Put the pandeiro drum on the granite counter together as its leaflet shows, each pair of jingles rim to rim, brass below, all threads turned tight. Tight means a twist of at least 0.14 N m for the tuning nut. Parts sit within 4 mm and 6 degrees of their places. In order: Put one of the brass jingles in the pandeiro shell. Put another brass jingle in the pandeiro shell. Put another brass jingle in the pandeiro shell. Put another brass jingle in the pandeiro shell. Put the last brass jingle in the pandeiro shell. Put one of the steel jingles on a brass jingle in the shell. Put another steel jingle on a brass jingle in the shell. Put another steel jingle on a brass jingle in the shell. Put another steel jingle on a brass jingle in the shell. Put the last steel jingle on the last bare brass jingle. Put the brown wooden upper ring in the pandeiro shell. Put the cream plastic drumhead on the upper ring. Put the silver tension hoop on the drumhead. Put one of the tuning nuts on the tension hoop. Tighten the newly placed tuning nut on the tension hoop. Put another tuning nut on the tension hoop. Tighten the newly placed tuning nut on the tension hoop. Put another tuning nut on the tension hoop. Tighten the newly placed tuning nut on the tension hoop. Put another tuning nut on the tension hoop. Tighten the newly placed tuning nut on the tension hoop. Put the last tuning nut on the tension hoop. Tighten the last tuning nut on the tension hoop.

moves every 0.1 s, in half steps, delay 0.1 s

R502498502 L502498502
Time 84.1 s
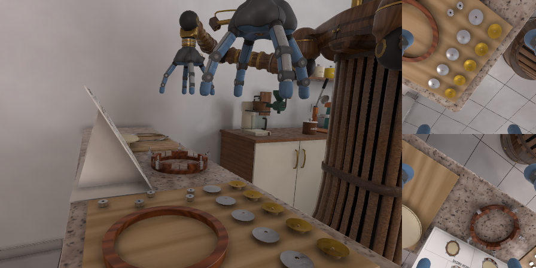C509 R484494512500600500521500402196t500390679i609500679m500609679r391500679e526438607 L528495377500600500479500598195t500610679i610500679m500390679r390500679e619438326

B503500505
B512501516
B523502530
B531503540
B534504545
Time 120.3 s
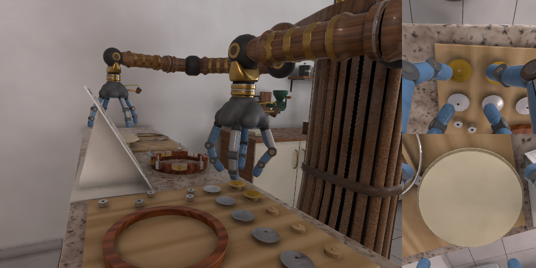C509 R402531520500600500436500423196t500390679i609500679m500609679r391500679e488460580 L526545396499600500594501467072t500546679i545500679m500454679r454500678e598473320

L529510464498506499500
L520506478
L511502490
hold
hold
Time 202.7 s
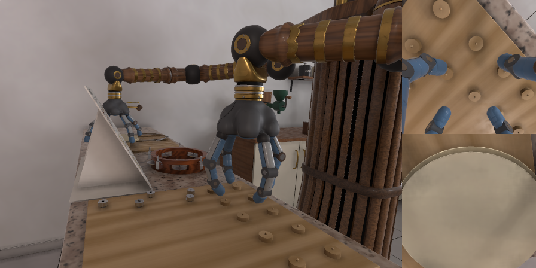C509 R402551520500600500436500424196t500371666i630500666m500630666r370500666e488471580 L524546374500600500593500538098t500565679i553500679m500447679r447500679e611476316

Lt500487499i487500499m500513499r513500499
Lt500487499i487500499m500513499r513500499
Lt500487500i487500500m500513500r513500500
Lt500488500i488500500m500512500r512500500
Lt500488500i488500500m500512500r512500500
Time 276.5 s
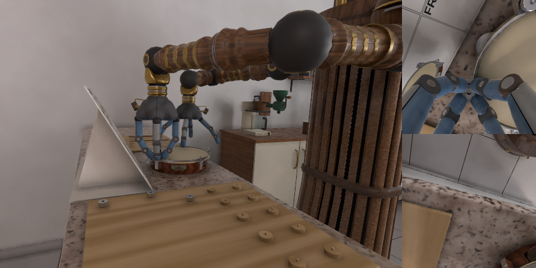C509 R485552517500600496494496400196t500363659i638500662m500638662r362500662e516470618 L466545434500600500495500600014t500516678i517500679m500483679r483500678e544474365

Rm500492505 L503498499502592501500e497492503
L503500499502590501500
L503498499500590500500
L503498499500592500500e495494507
L503498499500592500500i491503495r508499496
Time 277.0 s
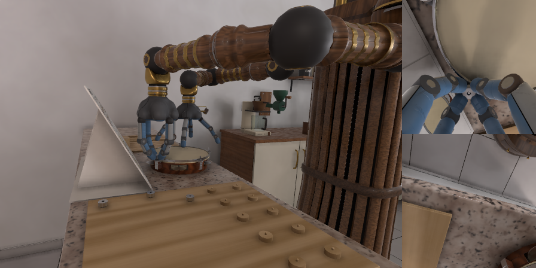C509 R485552517500600496494496400196t500363659i638500662m500638662r362500662e516470618 L466545434500600500574500567014t500517679i517498679m500483679r483501678e544473364

L503498499500592500500i492506496r508498496e495496507
L503498499500592500500
L502498494500592500500i496503498m501508496e496492505
L500498489500592500500i501500500r514501493
L499498487499594502500i499498499m501507496
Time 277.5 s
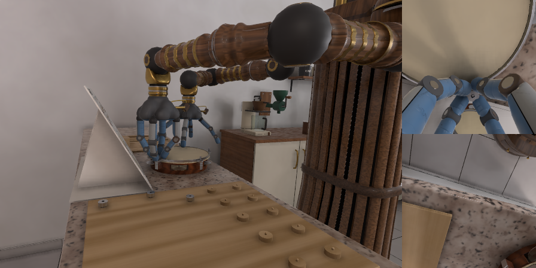C509 R485552517500600496493496400196t500363659i638500662m500639661r362500662e516470618 L466545436500600501599500484013t500518679i510502675m499485678r475498682e544471365

L501498492497594501500t500494497e498496504
L500498491497594501500r523503490e495490507
L501498498499594502500m497504498r516501493e496490505
L503498499499592502500
L502498501500592500500
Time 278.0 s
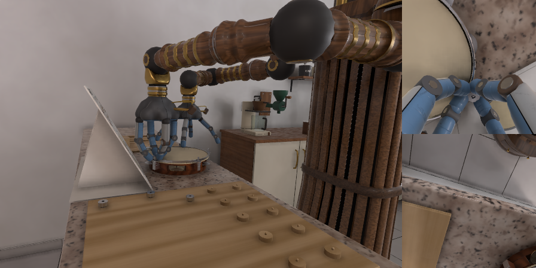C509 R485552517500600496494496400196t500363659i638500662m500638661r362500662e516470618 L466545434500600500549500413008t500515678i511501675m502487676r475499682e544469364

L502498501500592500500m497505497e494498508
Rm500492505 L504498502500592500500
L503498503500592500500r515499493e498496504
L504498506500592500500m499504498r516498493
L504498506502592501500e495498507
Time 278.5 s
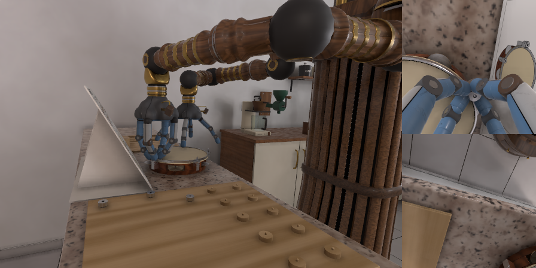C509 R485552517500600496494496400196t500363659i638500662m500638662r362500662e516470618 L466545433500600500463500407009t500516678i511501675m501488676r474500682e544468364

L504498506502592501500t501493496r514499493
Rm499494504 L505498504502594501500e499498502
L506500507500594500500t501493496m499505497r513492494
Rm498495504 L508500508500594500500
L508500506501594498500t501494497i498501499m497507497e498502504
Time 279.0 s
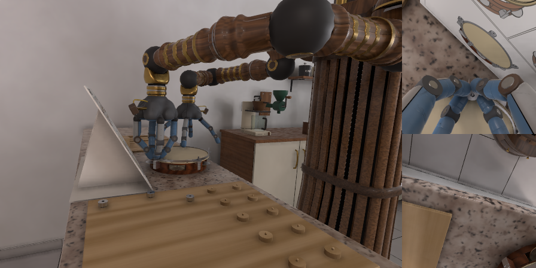C509 R485552517500600496494496400196t500363659i638500662m501636663r362500662e517470619 L465545433499600499405499470011t500516678i511501675m503486677r478507680e544467364

Rm498496504 L507502503501592498500t501493496i496502498m497508496r508493497e498500504
Rm498496504 L507502505501592498500e498504506
Rm498496503 L507502505503586499500e495502507
L507502503503554499500t501492496i494500497m496507496r506498497
Rm498496502 L509502504t501493496i494500497m495507496
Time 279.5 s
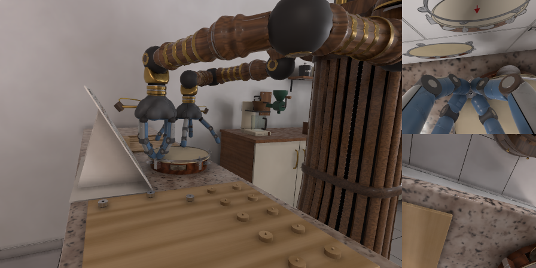C509 R485552517500600496494496400196t500363659i638500662m500637663r362500662e517470619 L465545434499600500416500554012t500517678i513501676m505486677r480499680e544466365

L509502504500502500500t501493496
Rm498497502 Lt501493496
Lt501495498i496500498m496506497r505499498
L507500503t500498499i498500499m499502499r502500499
Rm498498502 L507496503501498498500t500501500i501500500m500499500r499500500
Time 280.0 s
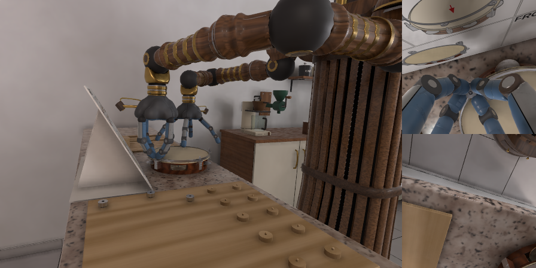C509 R485552517500600496494496400196t500363659i638500662m500637662r362500662e517470619 L465545434499600499421500561012t500517678i513501676m505486677r480499680e544466364

L507496503501486498500t500501500i501500500m500498500
L506498501501468498500t500502500i501500500m500498500r497500500
L504502500500442500500t500502499i502500499m500497500r496500500
Rm499497502 L503502499500418500500t500504499i503499499m500496500r496500500e498502504
L503500499502408501500r497500500
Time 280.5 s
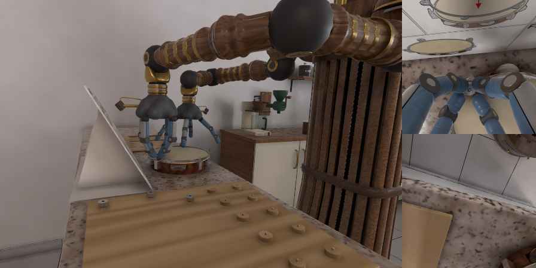C509 R485552517500600496494496400196t500363659i638500662m500638661r362500662e516470619 L466544434500600499408500539017t500520679i516502677m505483677r478499680e544467365

L503498499500408500500i503499500e498504504
L503500499500408500500i503500502m498497501
L500498500500408500500t500500501i503500502m497497501r501500500e498500504
L503498499500408500500i503499502m496497501
L503498499500408500500m497498501r501501499
